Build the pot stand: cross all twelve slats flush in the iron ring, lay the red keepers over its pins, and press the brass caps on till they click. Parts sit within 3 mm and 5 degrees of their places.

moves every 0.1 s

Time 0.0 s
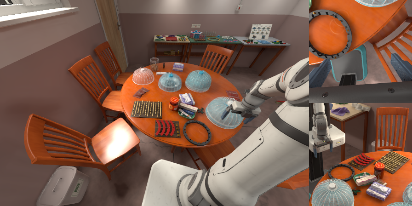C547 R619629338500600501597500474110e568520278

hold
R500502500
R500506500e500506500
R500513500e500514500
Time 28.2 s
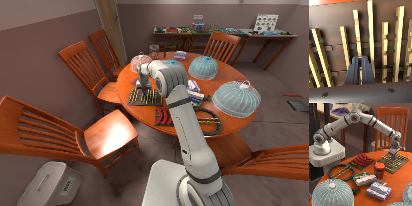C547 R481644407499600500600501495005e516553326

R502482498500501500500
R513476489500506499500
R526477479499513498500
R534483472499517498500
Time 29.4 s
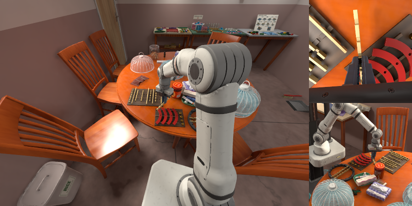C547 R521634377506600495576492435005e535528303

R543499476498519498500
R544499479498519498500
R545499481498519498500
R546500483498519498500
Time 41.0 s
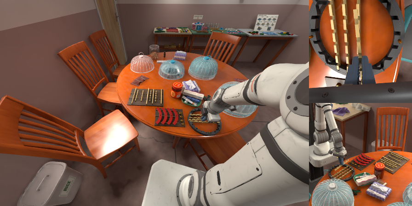C547 R576634342499598519504519402005e553515266

R522516489
R509515497500503499500
R501510500
hold
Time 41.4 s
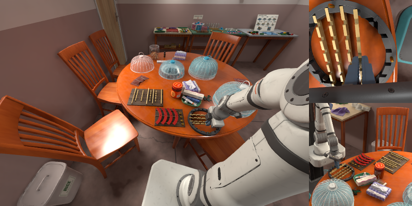C547 R584641338502598520495520402005e555516269

hold
hold
R500502501
R500504500
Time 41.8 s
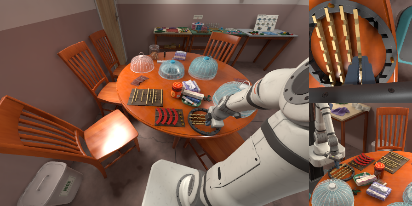C547 R584641338502598520495521402005e555516269

R500504499500499501500
R500503498
R500502498500500500500
R499502497499500500500
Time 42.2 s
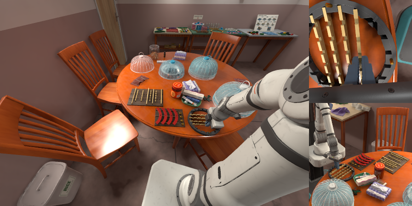C547 R584642338501598521495521402005e556516270

R499503498495500500500
R500504500490500500500
R500505501488500501500
R500506501489500501500
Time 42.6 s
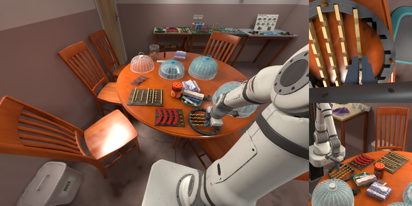C547 R584644338500600509496509401005e557517275

R500505500492500500500
R500504500495500500500
R500502500497500500500
hold
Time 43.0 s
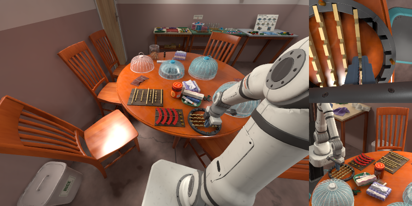C547 R584645338500600501495501400005e559518280

hold
R500499500501500500510
R500499500500500500508
R500499500500500500500
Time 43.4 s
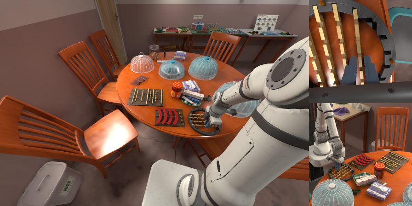C547 R584645338500600500496500400015e559518279

R500498501
R500490500
R498480501500499500500
R490471509500494500500
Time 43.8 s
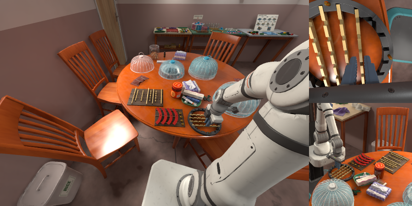C547 R583640338500600501497500400013e558518277

R480468518500489500500
R471477526500484500500
R466488529500481500500
R464496531500479500500
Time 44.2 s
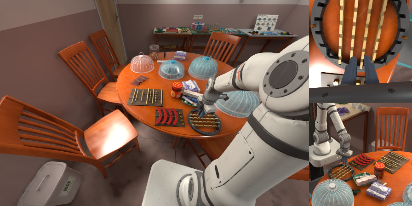C547 R573632347500600501517500401013e554517275

R464499531500480500500
R465500531500480501500
R465501531500480501500
R464500530500480501500
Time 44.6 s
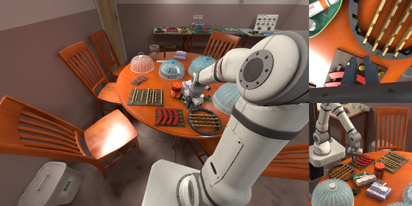C547 R556631361500600500548500412013e551519284

R464500530500480500500
R464500531501479500500
R464500531501479501500
R464500531500480501500
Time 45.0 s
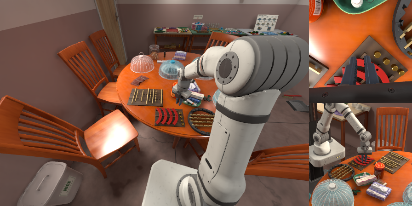C547 R541631374500600501571500430013e546523294

R465500531500480501500
R465501531500480500500
R464500530500480500500
R464500531501480500500
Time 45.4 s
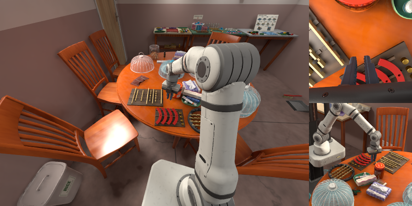C547 R526631387500600500588500453013e540529304

R464500531501480501500
R465500530500480501500
R465501530500480501500
R466502529500481500500
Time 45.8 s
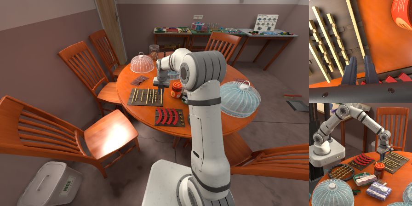C547 R511631399499600500598500481013e533536315

R470504526500483500500
R479508518501488500500
R489510510501494501500
R496506503
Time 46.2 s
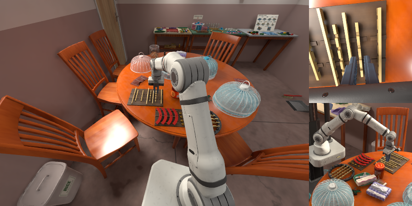C547 R504634405500600500600500495013e528544322

R499502501500499500500
hold
hold
R500507500
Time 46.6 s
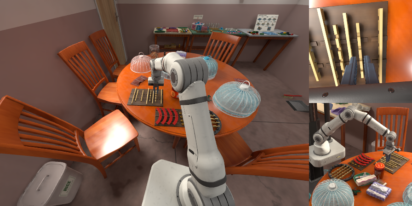C547 R503635406500600500600500496013e528544322

R500514500
R500520500
R500519500
R500514500
